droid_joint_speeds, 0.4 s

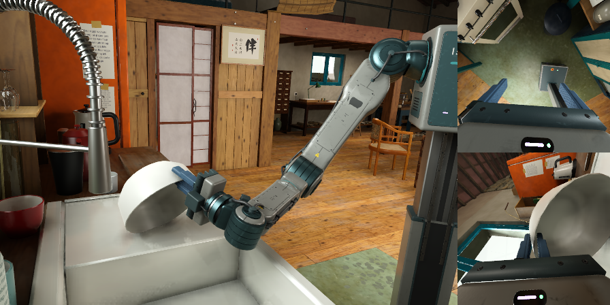R joints 18 29 71 -82 -99 -4, 494 -689 1139, -31 -90 31, -10 -30 -95, 13. L joints -11 147 119 139 -55 19, 450 378 1352, 0 0 -100, 0 -100 0, 110. Torso joints 922. Camera 1143 -341 1373, -92 -32 -24, -33 94 4

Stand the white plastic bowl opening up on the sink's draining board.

[0.00, 0.08, -0.05, -0.01, 0.03, 0.04, 1.00, -0.01, 0.03, -0.01, 0.03, 0.01, -0.01, 0.00, 0.000]
